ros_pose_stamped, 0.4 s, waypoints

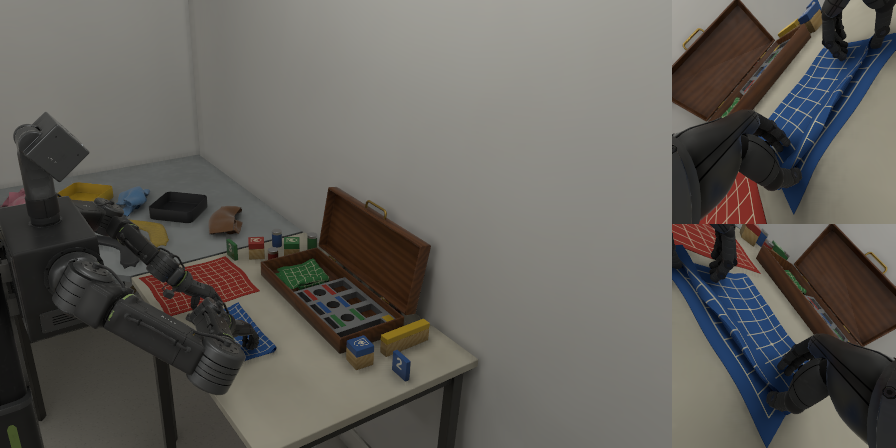R 451 -103 17, 8 3 -100, 94 34 8, 31, tips 12 18 104, 18 61 106, 4 61 105, -11 62 102, -23 64 92. L 443 93 17, 8 -3 -100, -94 34 -9, 32, tips 12 -17 104, 18 -61 105, 3 -62 106, -11 -62 103, -23 -64 92. Base. Camera -119 -1412 1048, 50 75 -42, 84 -55 2
right_pose: {position: {x: 0.4512, y: -0.1030, z: 0.0168}, orientation: {x: 0.575, y: 0.817, z: 0.034, w: 0.024}}
right_gripper: {position: 0.0312}
right_thumb: {thumb_x: 0.0121, thumb_y: 0.0177, thumb_z: 0.1044}
right_index: {index_x: 0.0180, index_y: 0.0614, index_z: 0.1056}
right_middle: {middle_x: 0.0036, middle_y: 0.0615, middle_z: 0.1055}
right_ring: {ring_x: -0.0106, ring_y: 0.0620, ring_z: 0.1023}
right_little: {little_x: -0.0233, little_y: 0.0640, little_z: 0.0921}
left_pose: {position: {x: 0.4428, y: 0.0927, z: 0.0170}, orientation: {x: -0.572, y: 0.819, z: -0.035, w: 0.024}}
left_gripper: {position: 0.0318}
left_thumb: {thumb_x: 0.0123, thumb_y: -0.0171, thumb_z: 0.1042}
left_index: {index_x: 0.0176, index_y: -0.0612, index_z: 0.1054}
left_middle: {middle_x: 0.0033, middle_y: -0.0617, middle_z: 0.1055}
left_ring: {ring_x: -0.0106, ring_y: -0.0621, ring_z: 0.1026}
left_little: {little_x: -0.0235, little_y: -0.0636, little_z: 0.0917}
base: {forward: 0.0000, left: 0.0000, turn_left: 0.000}

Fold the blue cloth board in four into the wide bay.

right_pose: {position: {x: 0.4333, y: -0.1031, z: 0.0170}, orientation: {x: 0.575, y: 0.817, z: 0.034, w: 0.024}}
right_gripper: {position: 0.0313}
right_thumb: {thumb_x: 0.0122, thumb_y: 0.0174, thumb_z: 0.1045}
right_index: {index_x: 0.0180, index_y: 0.0618, index_z: 0.1048}
right_middle: {middle_x: 0.0037, middle_y: 0.0618, middle_z: 0.1047}
right_ring: {ring_x: -0.0106, ring_y: 0.0618, ring_z: 0.1022}
right_little: {little_x: -0.0233, little_y: 0.0642, little_z: 0.0921}
left_pose: {position: {x: 0.4246, y: 0.0928, z: 0.0169}, orientation: {x: -0.572, y: 0.819, z: -0.036, w: 0.024}}
left_gripper: {position: 0.0316}
left_thumb: {thumb_x: 0.0124, thumb_y: -0.0169, thumb_z: 0.1042}
left_index: {index_x: 0.0175, index_y: -0.0613, index_z: 0.1054}
left_middle: {middle_x: 0.0033, middle_y: -0.0618, middle_z: 0.1055}
left_ring: {ring_x: -0.0106, ring_y: -0.0622, ring_z: 0.1025}
left_little: {little_x: -0.0234, little_y: -0.0638, little_z: 0.0917}
base: {forward: -0.0001, left: -0.0001, turn_left: 0.000}
